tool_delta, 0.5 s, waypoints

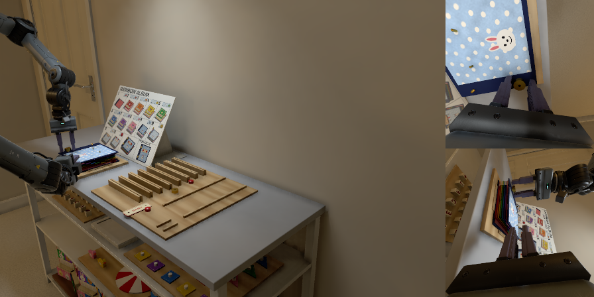R -536 472 1195, -9 5 99, -6 -100 5, 13. L -638 483 1373, 0 100 0, -92 0 -39, 35. Base. Camera 555, 0 34 94, 100 1 0

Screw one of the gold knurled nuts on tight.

R500500500 L500499500500500431500
